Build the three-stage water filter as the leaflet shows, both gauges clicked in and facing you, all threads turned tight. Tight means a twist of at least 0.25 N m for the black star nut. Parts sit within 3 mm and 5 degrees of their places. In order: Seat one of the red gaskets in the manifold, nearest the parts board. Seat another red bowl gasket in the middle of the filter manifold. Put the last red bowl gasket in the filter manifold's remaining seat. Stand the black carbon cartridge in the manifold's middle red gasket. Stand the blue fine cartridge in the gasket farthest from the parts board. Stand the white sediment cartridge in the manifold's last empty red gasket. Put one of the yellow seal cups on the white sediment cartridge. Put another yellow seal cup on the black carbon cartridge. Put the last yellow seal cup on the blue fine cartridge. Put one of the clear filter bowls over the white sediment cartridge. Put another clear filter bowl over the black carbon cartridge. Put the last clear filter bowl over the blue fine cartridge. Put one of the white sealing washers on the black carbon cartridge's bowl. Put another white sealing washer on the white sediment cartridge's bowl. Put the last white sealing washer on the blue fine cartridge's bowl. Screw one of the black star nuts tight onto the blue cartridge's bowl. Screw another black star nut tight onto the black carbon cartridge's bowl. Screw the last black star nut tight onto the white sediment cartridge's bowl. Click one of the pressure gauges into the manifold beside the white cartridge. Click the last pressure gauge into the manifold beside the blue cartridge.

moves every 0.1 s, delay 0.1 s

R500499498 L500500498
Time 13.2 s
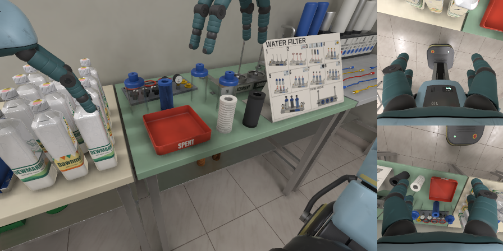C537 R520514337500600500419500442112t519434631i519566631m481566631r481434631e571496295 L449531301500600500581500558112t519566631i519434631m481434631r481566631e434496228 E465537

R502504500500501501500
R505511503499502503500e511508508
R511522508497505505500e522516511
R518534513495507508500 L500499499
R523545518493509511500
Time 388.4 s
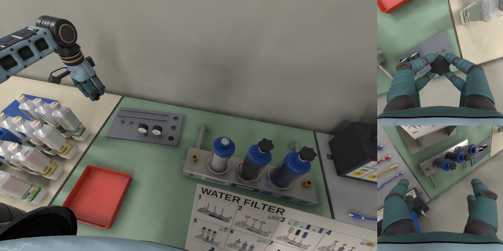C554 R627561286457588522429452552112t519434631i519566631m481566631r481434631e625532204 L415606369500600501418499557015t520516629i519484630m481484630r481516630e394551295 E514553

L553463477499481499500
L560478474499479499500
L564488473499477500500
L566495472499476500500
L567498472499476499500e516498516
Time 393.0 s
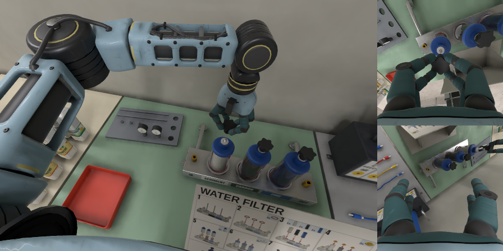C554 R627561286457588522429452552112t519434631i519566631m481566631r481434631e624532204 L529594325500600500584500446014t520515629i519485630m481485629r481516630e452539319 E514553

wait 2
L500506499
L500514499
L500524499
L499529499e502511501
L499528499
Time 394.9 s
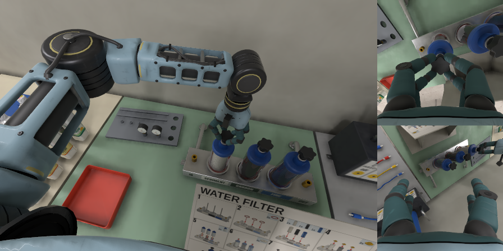C554 R627561286457588522429452552112t519434631i519566631m481566631r481434631e625533205 L530608325500600500584500446014t520515629i519485630m481485629r481516630e453545319 E514553

L499500499500543500500
L499500498500559500500e501502500
L499500498500567499500
L499500498500570499500
L499500498500570500500e501502500
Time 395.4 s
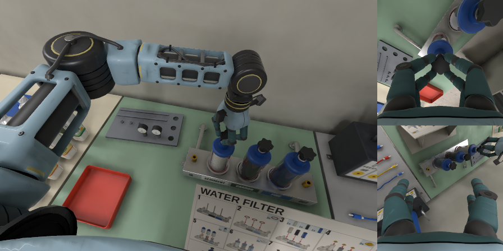C554 R627561286457588522429452552112t519434631i519566631m481566631r481434631e624532204 L530608325500600500535500406014t520514629i519485630m481485629r481516630e453546319 E514553

L499500498500570500500
L499500498500570500500
L499500498500570500500e501502500
Re501504502 L498500498500570500500
L498500498500570500500e501501500
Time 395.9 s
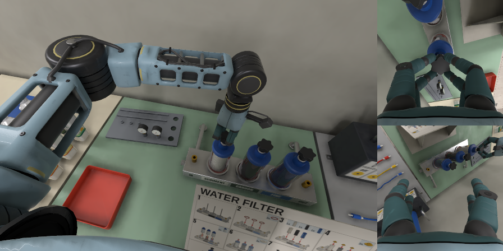C554 R627561286457588522429452552112t519434631i519566631m481566631r481434631e624532204 L530608325500600500450500414014t520514629i519485630m481485629r481516630e453548319 E514553

L498500498500570500500
L498500498500570500500
L498500498500570500500e501502500
L498500498500570500500
L498500498500570500500
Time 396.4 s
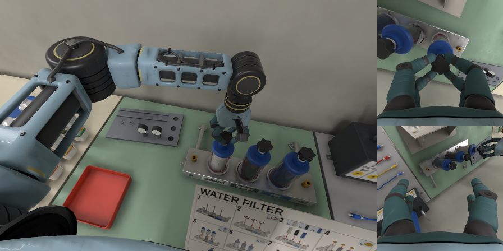C554 R627561286457588522429452552112t519434631i519566631m481566631r481434631e624532204 L530608325500600500400500503014t520514629i519485630m481485629r481516630e453548319 E514553

Re500501502 L498500499500570500500e502500500
Re501505502 L498501499500570501500
L498500499501570501500
L498500499500570500500
L498501499500570500500
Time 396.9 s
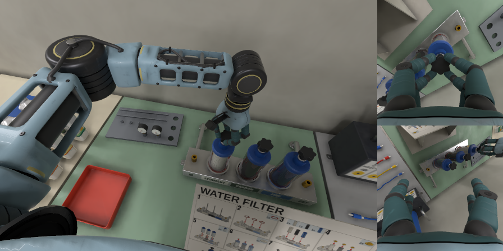C554 R627561286457588522429452552112t519434631i519566631m481566631r481434631e624532204 L530608325500600500447500585014t520514629i519485630m481485629r481516630e453548319 E514553

L498501499500570500500e501501500
L498500499501570500500
L498500499501570500500
L498501500500569500500
L498501500500569500500e502501499
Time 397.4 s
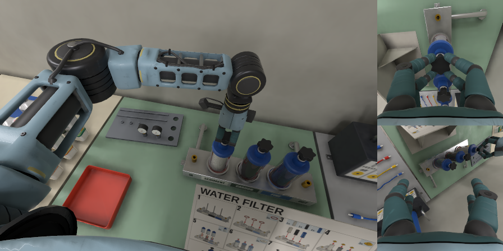C554 R627561286457588522429452552112t519434631i519566631m481566631r481434631e624532204 L530608325500600500541500591014t520514629i519485630m481485629r481516630e453549319 E514553

L499501500500569500500
L499500499501566500500
L499500499501548500500
L499500499500528500500
L499500499500511500500
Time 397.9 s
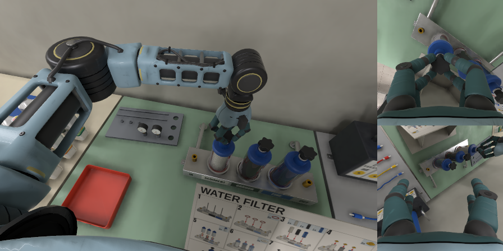C554 R627560286457588522429452552112t519434631i519566631m481566631r481434631e625532205 L530607325500600500596500529014t520514629i519485630m481485629r481516630e453548319 E514553

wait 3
Lt499493498i500513495m500512496r500487495
Lt499500500i500504498m500503499r500496498
Lt499508501i500494500m500493501r500506500
Lt499511501i500490501m500489501r500509501
Lt499511502i500489502m500488502r500510502
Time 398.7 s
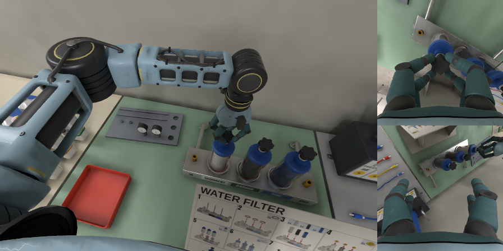C554 R627560286457588522429452552112t519434631i519566631m481566631r481434631e625532205 L530607325500600500597500523020t520518630i519482630m481483630r481518630e453548319 E514553

Lt498508501i500491501m500490501r500509501
Lt499502501i500496501m500496501r500504501
Li500499500m500500501r500501500
L498500500500488500500i500501500m500501500r500499500e501497500
L498500500500467500500t500499500
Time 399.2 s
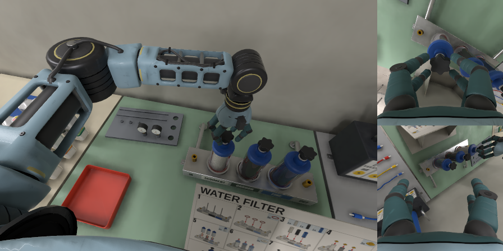C554 R627560286457588522429452552112t519434631i519566631m481566631r481434631e624532205 L530607325500600500597500523038t519527631i519473631m481473631r481527631e453548319 E514553

L499500499500446500500
L499500499500434500500i500501500m500501500e501499500
Re501502502 L499499499500430500500
L499499499500429500500
L499500499500429500500e501499500
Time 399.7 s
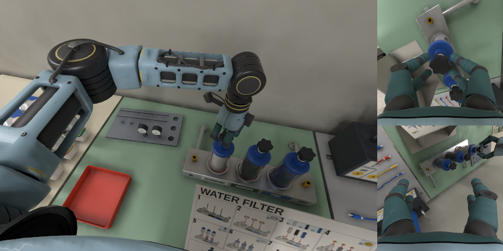C554 R627561286457588522429452552112t519434631i519566631m481566631r481434631e624532204 L530609325500600500553500585036t519526631i519474631m481474631r481526631e453549319 E514553

Re501502502 L499499499500428500500
L498500499500428500500e501497500
L498500499500428500500
L498499499500428500500
Re500500501 L499500499500428500500e501498500
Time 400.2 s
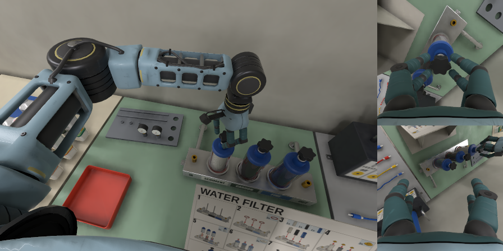C554 R627561286457588522429452552112t519434631i519566631m481566631r481434631e624532204 L530609325500600500457500590036t519526631i519474631m481475631r481526631e453549319 E514553

Re501504502 L499499499500428500500
L499499500500429500500
L499499499500429500500
L498500499500429499500e501498500
L498500499500428499500
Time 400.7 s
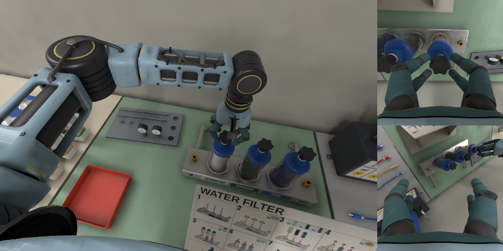C554 R627561286457588522429452552112t519434631i519566631m481566631r481434631e624532204 L530608325500600500402500522036t519526631i519474631m481475631r481526631e453548319 E514553

L498499499500428499500
L498499499500428500500
L499499499500428500500e502499500
Re501503501 L499500499500428500500
L499500499500428500500e502495499
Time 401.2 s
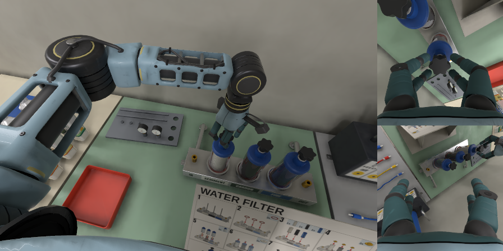C554 R627561286457588522429452552112t519434631i519566631m481566631r481434631e624533204 L530609325500600500437500423036t519526631i519474631m481475631r481526631e453548319 E514553

Re501505502 L498500499500429500500
L499499500500429500500
L499499499500428499500
L498500499500428499500
L498499499500440500500
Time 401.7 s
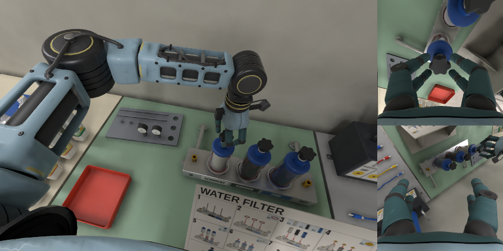C554 R627561286457588522429452552112t519434631i519566631m481566631r481434631e624532204 L530608325500600500532500405036t519526631i519474631m481475631r481526631e454545319 E514553

L498499499500462500500
hold
hold
Lt500488500i500512500m500511500r500488500
Lt500496499i500505499m500506499r500494499
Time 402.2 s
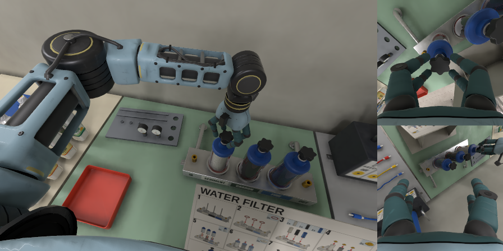C554 R627561286457588522429452552112t519434631i519566631m481566631r481434631e624532204 L530608325500600500569500427036t519526631i519474631m481475631r481526631e453545319 E514553

Lt500496500i500504500m500504500r500496500
Lt500501500m500506500r500494500
Lm500505500r500495500
Lm500506500r500495500
Lt500494498i500507498m500507497r500494497
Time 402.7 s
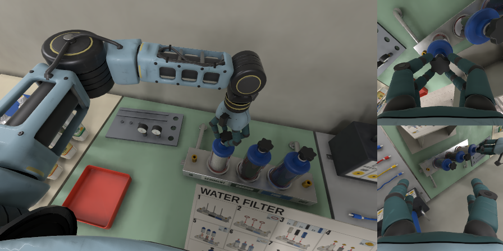C554 R627561286457588522429452552112t519434631i519566631m481566631r481434631e624532204 L530608325500600500569500427026t519521632i519479631m481482632r481518632e453545319 E514553

Lt500490497i500513496m500513495r500488495
L499500499500512500500t500489496i500515495m500514494r500487494
L499499499500533500500
L499499499500553500500r500488495
L499499499500565500500i500514495m500513495r500488495e501502500
L499499499500570500500t499490497i500516494m500515494r500486495
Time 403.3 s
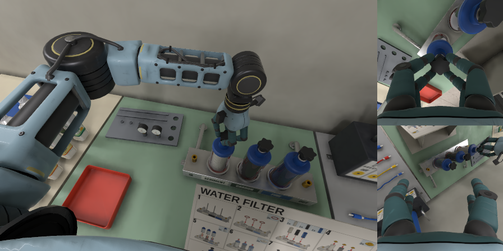C554 R627561286457588522429452552112t519434631i519566631m481566631r481434631e624532204 L530608325500600500546500411020t519518630i519482631m481484631r481515630e453546319 E514553

L499499499500571500500t499489496i500517493m500517492r500484493
L499499499500572500500i500518493m500518492r500483493e501502500
L499499499500572500500
L499498499500572500500
L499498498500572500500e501501500
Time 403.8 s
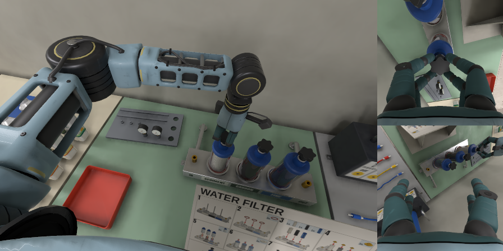C554 R627561286457588522429452552112t519434631i519566631m481566631r481434631e624532204 L530609325500600500442500418019t519517630i519482631m481484631r481515630e453548319 E514553

Re501505502 L499498498500572500500
L499498498500572500500e501500500
Re501505502 L499498498500572500500
L499498498500572500500e501500500
Re502505504 L499498498500572500500
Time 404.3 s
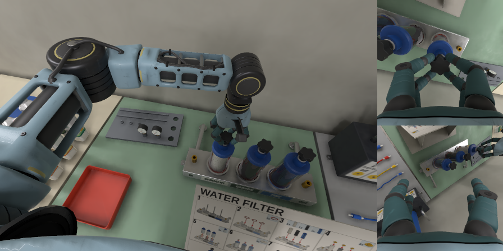C554 R627561286457588522429452552112t519434631i519566631m481566631r481434631e624532204 L530609324500600500400500505019t519517630i519483631m481484631r481515630e453548319 E514553

L498498498500572500500e502500500
L498498498500572500500
L498498498501572500500
L498498498501572500500e501500500
Re501504502 L498498498501572500500
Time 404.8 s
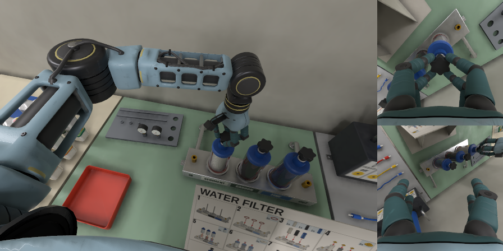C554 R627561286457588522429452552112t519434631i519566631m481566631r481434631e624532204 L530609324500600500443500582019t519517630i519483631m481484631r481515630e453549319 E514553

L498498498500572500500e502499500
L498498499500572500500
L498498499500571500500
L498498499501571500500e501499499
L498498499501572500500
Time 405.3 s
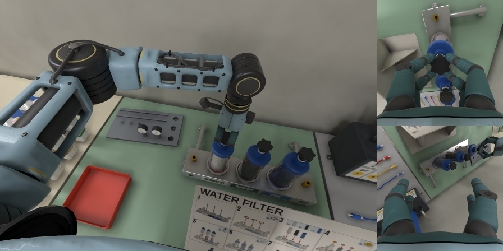C554 R627561286457588522429452552112t519434631i519566631m481566631r481434631e624532204 L530609324500600500539500592019t519517630i519483630m481484630r481515630e453550319 E514553

L498498499500572500500
L498498499500560500500
L498498499500538500500e501499500
hold
hold
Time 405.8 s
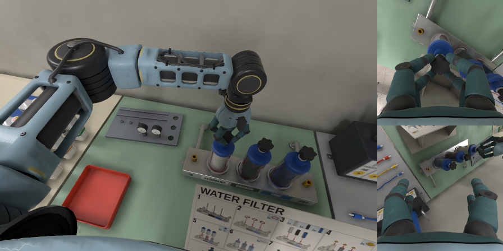C554 R627560286457588522429452552112t519434631i519566631m481566631r481434631e624533204 L530608324500600500597500526019t519517630i519483630m481485630r481515630e453549319 E514553

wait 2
Lm500517493r500484493
Lt499494498i500511496m500511496r500490496
Lt499502500i500500499m500499499r500501499
Lt499507501i500493501m500491501r500509501
Lt499508501i500492501m500490501r500510501
Lt499507501i500492501m500490501r500511501
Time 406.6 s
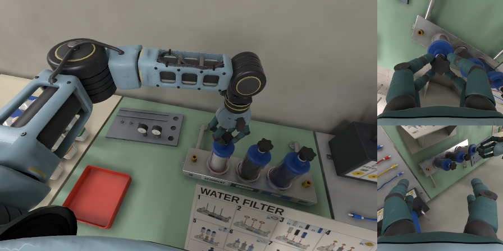C554 R627561286457588522429452552112t519434631i519566631m481566631r481434631e624532204 L530609324500600500597500524023t519520630i519481631m481482631r481518630e453549319 E514553

L499499499500501500500t500505500i500495500r500506500
Lt500501500i500498500m500498500r500502500
L499500500500497500500t500499500
L498500500500478500500i500501500m500501500r500499500
L498500499500456500500
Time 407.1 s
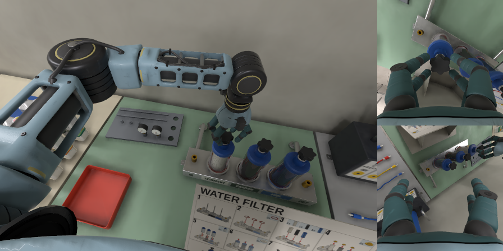C554 R627561286457588522429452552112t519434631i519566631m481566631r481434631e624532204 L530608325500600500597500525037t518526631i519474631m481473632r481527631e453549319 E514553

L498499499500439500500e501499500
L499499499500432499500
L499499499500429500500
L499500499500428500500e501498499
L499500499500428500500
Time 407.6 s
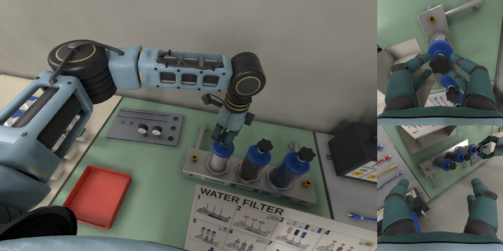C554 R627561286457588522429452552112t519434631i519566631m481566631r481434631e624532204 L530609325500600500545500589035t518526631i519474631m481474631r481526631e453549319 E514553

L499499499500428500500
L499499499500428500500e501499500
L498499499500428500500
L498500499500429500500e501498500
Re501502502 L498500499500429500500
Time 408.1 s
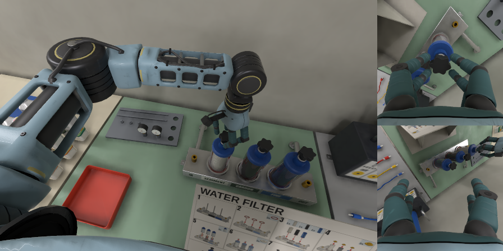C554 R627561286457588522429452552112t519434631i519566631m481566631r481434631e624532204 L530608325500600500457500590035t518526631i519474631m481474631r481526631e453548319 E514553

L499500499500428499500e501498500
L499499499500428499500
L499499500500428500500
L498499499500428500500e501498500
Re501504502 L498499499500428500500
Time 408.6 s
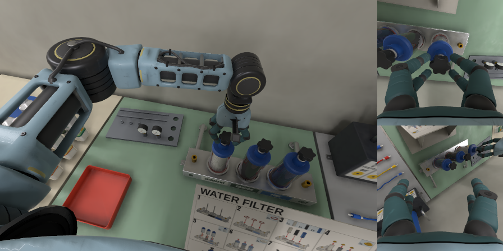C554 R627561286457588522429452552112t519434631i519566631m481566631r481434631e624532204 L530609325500600500401500512035t518526631i519474631m481474631r481526631e453548319 E514553

L498499499500429499500e501497500
L499500499500429499500
L499499500500428499500
L499500499500428500500e502496499
Re501504502 L498499499500428500500
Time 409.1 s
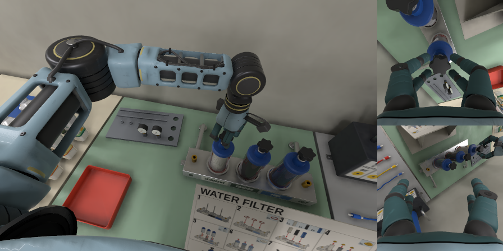C554 R627561286457588522429452552112t519434631i519566631m481566631r481434631e624532204 L530609325500600500445500417035t518526631i519474631m481474631r481526631e453548319 E514553

L498499499500428500500
L499499499500428499500
L499500499500428499500
L498500499500432500500
L498499499500451500500
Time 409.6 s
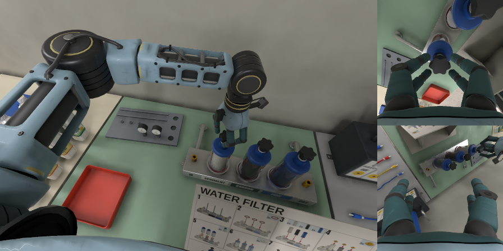C554 R627561286457588522429452552112t519434631i519566631m481566631r481434631e624532205 L530608325500600500541500409035t518526631i519474631m481474631r481526631e453545319 E514553

L499499499500473500500
hold
Lt500494500i500506500m500507500r500494500
Lt500497499i500503499m500503499r500498499
L498500499t500494499i500509498m500510498r500491498
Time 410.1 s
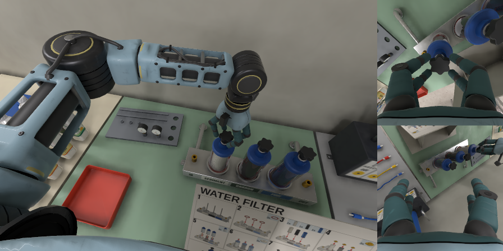C554 R627561286457588522429452552112t519434631i519566631m481566631r481434631e624532205 L530608325500600500569500427030t518523631i519477631m481477632r481524631e453546319 E514553

Lt500495500i500505500m500506500r500495500
Lt500501500m500505500
Li500498500m500504500r500501501
Lt500498499i500502499m500503499r500499500
Lt500492498i500510497m500510496r500491497
Lt500488497i500515495m500515494r500486495
hold
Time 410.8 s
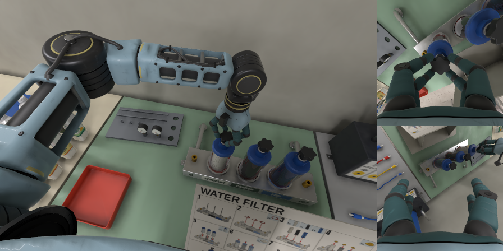C554 R627561286457588522429452552112t519434631i519566631m481566631r481434631e624532204 L530608325500600500569500427024t519521631i519481631m481482631r481519631e453546319 E514553

L499499499500503500500
L499499499500522500500m500514495
L499499499500544500500i500513495r500488496
L499499499500561500500i500514495e501501500
L499499499500568500500t500491497m500515494r500487495
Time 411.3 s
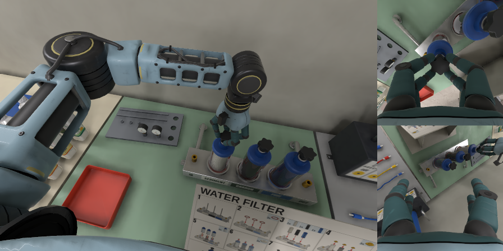C554 R627560286457588522429452552112t519434631i519566631m481566631r481434631e624532204 L530608325500600500553500415019t519518630i519483630m481483630r481516630e453546319 E514553

L499499499500571500500t500490496i500516493m500517493r500485494
L499499499500572500500t499489496i500517493m500518492r500484493e501501500
Re501504502 L499499499500572500500
L499499498500572500500m500518493e501501500
Re501505502 L498498498500572500500
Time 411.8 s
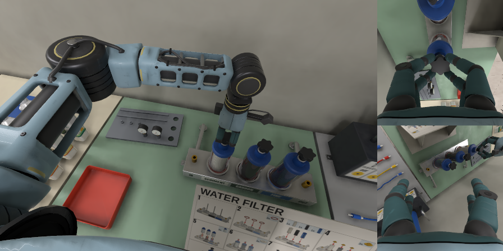C554 R627561286457588522429452552112t519434631i519566631m481566631r481434631e624532204 L530609325500600500460500408017t519517630i519484630m481484630r481516630e453548319 E514553

L498498498500572500500e501500500
L498498498500572500500
L498498498500572500500
L498498498500572500500e502501500
Re501504502 L498498498500572500500
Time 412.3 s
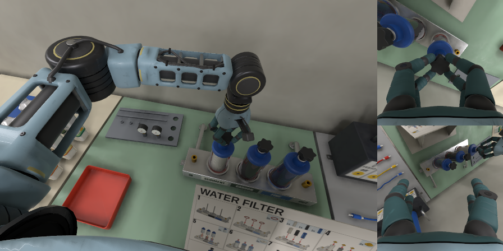C554 R627561286457588522429452552112t519434631i519566631m481566631r481434631e624532204 L530609324500600500401500485017t519517630i519484630m481483630r481516630e453548319 E514553

L498498499500571500500e502500500
Re501504502 L498498499501571500500
L498498499501572500500e502499500
Re502504504 L498498499501572500500
L498498499500572500500
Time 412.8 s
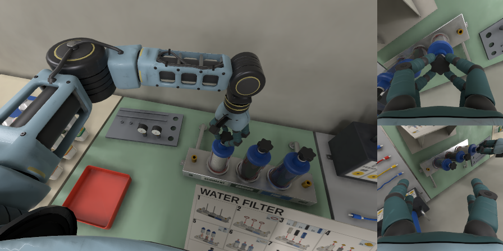C554 R627561286457588522429452552112t519434631i519566631m481566631r481434631e624532204 L530609324500600500434500575017t519517630i519484630m481484630r481516630e453549319 E514553

L498498499500572500500e502500500
L498498499500572500500
L498498499501572500500
L498498499501572500500
L498498499501572500500e501498499
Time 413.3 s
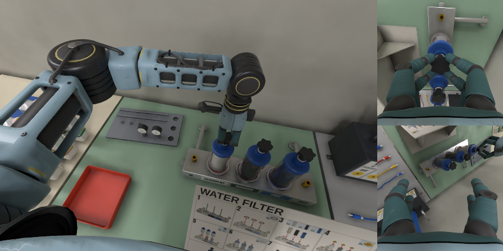C554 R627561286457588522429452552112t519434631i519566631m481566631r481434631e624532204 L530609324500600500519500598017t519517630i519484630m481484630r481516630e453549319 E514553

L498498499500572500500
L499498499500568500500
L499498499500549500500
L499498499501528500500
hold
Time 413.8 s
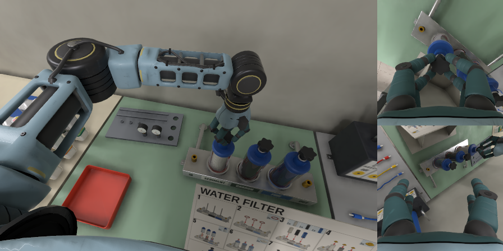C554 R627560286457588522429452552112t519434631i519566631m481566631r481434631e624532204 L530608324500600500592500538017t519517630i519484630m481484630r481516630e453549319 E514553

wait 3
Lt499492497i500514494m500515493r500486494
Lt499498499i500505498m500506497r500495498
Lt499506501i500495501m500495500r500506501
Lt500508501i500491501m500491501r500509501
Lt500508501i500491501m500491501r500510501
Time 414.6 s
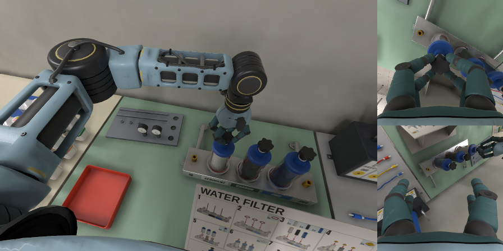C554 R627560286457588522429452552112t519434631i519566631m481566631r481434631e624532204 L530608325500600500597500523020t519518630i519482630m481482630r481517630e453549319 E514553

L498499499t500507501i500492501m500492501r500508501
Lt500502500i500496500m500496500r500503500
Li500499500m500499500
L498500499500488499500i500501500m500501500r500499500
L499499499500466499500t500499500e501499500
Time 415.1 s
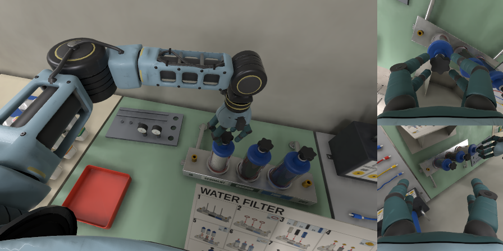C554 R627560286457588522429452552112t519434631i519566631m481566631r481434631e624532205 L530608325500600501597500523037t519527631i519473631m481473631r481526631e453549319 E514553

L499499499500446499500
L499499499499435500500e502498500
Re501503501 L498500499499430500500
L498500499500429500500e502499500
L498500499500428500500
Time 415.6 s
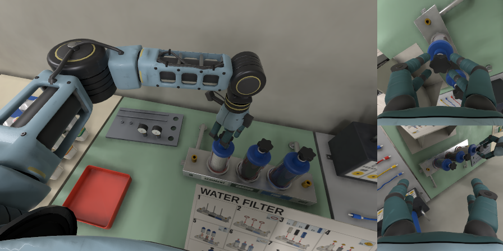C554 R627561286457588522429452552112t519434631i519566631m481566631r481434631e624532204 L530608325500600500562500579035t519526631i519474631m481474631r481526631e453549319 E514553

Re500500501 L499499499500428500500e502497500
L499500499500428500500
L499499499500428500500
L499499500500429500500e501499500
Re501502502 L499499499500429499500
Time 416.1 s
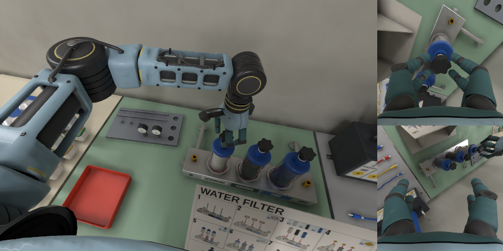C554 R627561286457588522429452552112t519434631i519566631m481566631r481434631e624532204 L530608325500600500466500594035t519526631i519474631m481474631r481526631e453548319 E514553

L499500499500428499500e501498500
Re501505502 L498500499500428500500
L498499500500428500500e501497500
Re501504502 L498499499500428500500
L499499499500428499500e501498500
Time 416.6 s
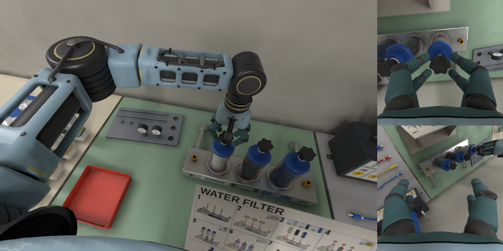C554 R627561286457588522429452552112t519434631i519566631m481566631r481434631e624532204 L530608325500600500402500522035t519526631i519474631m481474631r481526631e453548319 E514553

L499500499500429499500
L499499499500429499500e501497500
Re501504502 L498500499500428500500
L498499499500428500500e501498500
Re501506502 L498500499500428500500
